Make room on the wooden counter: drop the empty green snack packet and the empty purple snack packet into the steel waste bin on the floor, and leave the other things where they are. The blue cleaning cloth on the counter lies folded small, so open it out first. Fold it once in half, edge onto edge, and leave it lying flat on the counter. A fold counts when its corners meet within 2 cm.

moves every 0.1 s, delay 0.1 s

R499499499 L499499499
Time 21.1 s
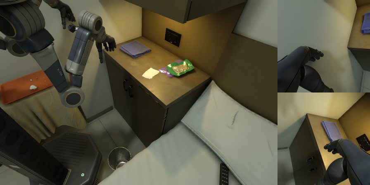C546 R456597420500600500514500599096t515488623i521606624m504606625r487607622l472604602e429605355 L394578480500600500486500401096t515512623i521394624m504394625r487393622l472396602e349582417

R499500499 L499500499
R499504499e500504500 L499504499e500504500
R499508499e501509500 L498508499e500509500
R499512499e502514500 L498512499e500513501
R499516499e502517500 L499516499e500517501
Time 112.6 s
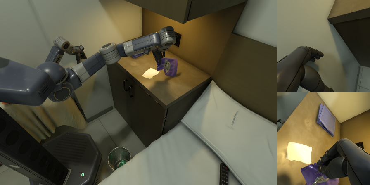C546 R530617437525596512458500591000t515538625i522548625m504547625r488547622l473549609e463593418 L394648480500600500487500401096t515512623i521394624m504394625r487393622l472396602e348653418

R492491492500505500500
R490489490500506500500
R489488490500507500500
R489488488500508500500e490493507
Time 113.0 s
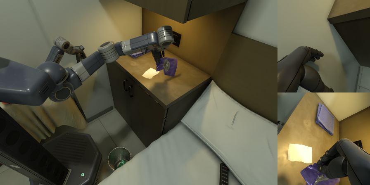C546 R528614434525596510464500593000t515538625i522548625m504547626r488547622l473549609e460592420 L394649480500600500487500401096t515512623i521394624m504394625r487393622l472396602e348653418

R488488487500509499500e488488508
R486488484500511499500e485486509
R484488482500512500500e483486509
R483489479500514500500e483486508
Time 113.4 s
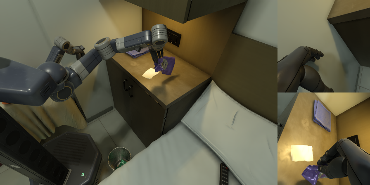C546 R524611429527596506478500598000t513539625i522548625m503550627r488548622l473549609e453587424 L394649480500600500487500401096t515512623i521394624m504394625r487393622l472396602e348653418

R482489475500516500500e482487508
R477488468500521499500e478487510
R472487459500527499500e471481512
R467486453501529500500e469481512
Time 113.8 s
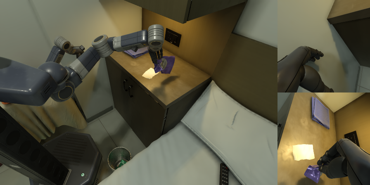C546 R524611425527596501488502599000t511542624i523549625m502555629r487549623l472550610e450585426 L394649480500600500487500401096t515512623i521394624m504394625r487393622l472396602e348653418

R495496500501499500500e504502498 L496498499
R496496504502495500500
Rt506511496 L495498499
hold
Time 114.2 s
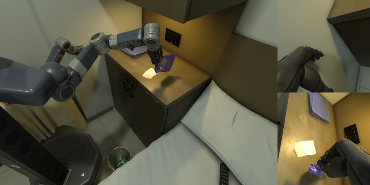C546 R523610425528596501489502599000t510544623i522547625m502555629r488548622l473549609e450585426 L395649480500600500486500401096t515512623i521394624m504394625r487393622l472396602e348653418

hold
L496499499
hold
R497498499
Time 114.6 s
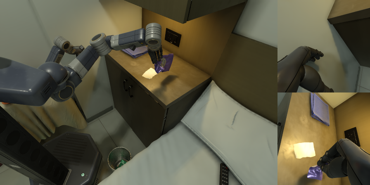C546 R523611425527596501488503599000t510544623i522547625m502555629r488548622l473549609e450585426 L394648480500600500487500401096t515512623i521394624m504394625r487393622l472396602e348653418

hold
hold
R499498499
hold
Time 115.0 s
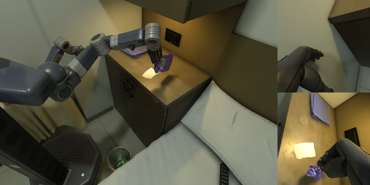C546 R522611425528596501488503599000t510544623i522547625m502554629r488548622l473549609e450585426 L393648480500600500487500401096t515512623i521394624m504394625r487393622l472396602e348653418

L499499500l499500500
R499499499
hold
L499499499
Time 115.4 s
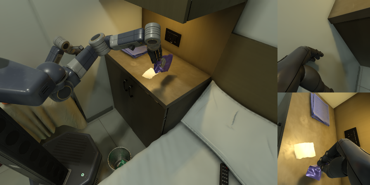C546 R522611425528596501488503599000t510544623i522547625m502554629r488548622l473549609e450585425 L393648480500600500486500401096t515512623i521394624m504394625r487393622l472396602e348653418

hold
hold
hold
hold
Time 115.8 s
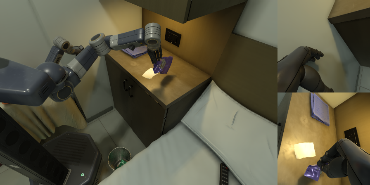C546 R523611425528596500488503599000t510544623i522547625m502554629r488548622l473549609e450585425 L394648480500600500486500401096t515512623i521394624m504394625r487393622l472396602e349653418

hold
hold
hold
hold
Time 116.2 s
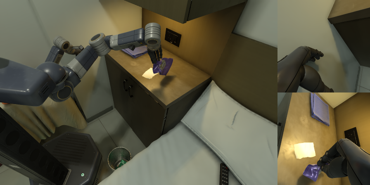C546 R523611425528596500488503599000t510544623i522547625m502554629r488548622l473549609e450585425 L394648480500600500486500401096t515512623i521394624m504394625r487393622l472396602e349653418

R497498495
R494497492e497494500
R493497489e496491500
R492496487e495490500
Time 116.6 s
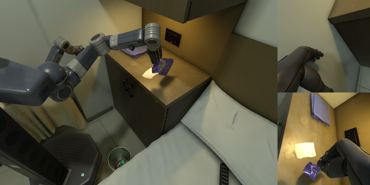C546 R522611424528596500488503599000t510544623i522547625m502555629r488548622l473549609e450584426 L394648480500600500487500401096t515512623i521394624m504394625r487393622l472396602e348653418

R491494487e498492499 L499499499
R490493485501501500500e498493499
R488492483
R487491480 Ll501500500
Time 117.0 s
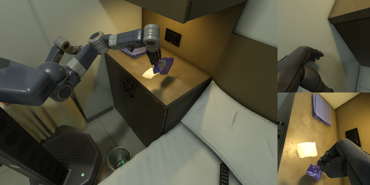C546 R521611423528596500487503599000t510544623i522547625m502555629r487548622l472549610e449583426 L394648480500600500487500401096t515512623i521394624m504394625r487393622l472396602e348653418

R485491477
R483490474
R482489471 Ll500499500
R481489468
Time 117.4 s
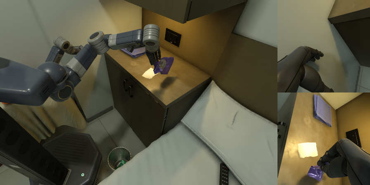C546 R520611422528596501485504599000t510544623i522547625m502556629r487548622l472549610e449583426 L394648480500600500487500401096t515512623i521394624m504394625r487393622l472396602e348653418

R480488466 L498499499
R479488465e499490497
R480488465
L498499499
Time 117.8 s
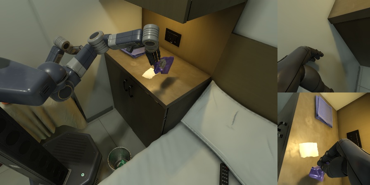C546 R520611421529596500483505598000t509546622i522547625m501557630r487549622l472550610e449583426 L394648480500600500487500401096t515512623i521394624m504394625r487393622l472396602e348653418

Rr500498499
hold
R498497499500500500500
R498497499
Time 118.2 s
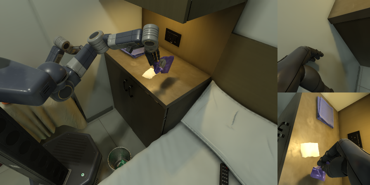C546 R519611421529596500482505598000t509546622i522547625m501558630r487549622l471550610e448582426 L394648480500600500487500401096t515512623i521394624m504394625r487393622l472396602e348653418

hold
hold
hold
hold
R497498499 L497498498
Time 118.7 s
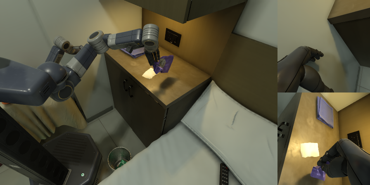C546 R519611421529596500482505598000t509546622i522547625m502556630r487547622l473549609e449582426 L394648480500600500486500401096t515512623i521394624m504394625r487393622l472397603e349653418

hold
R498499499
L498499499
hold
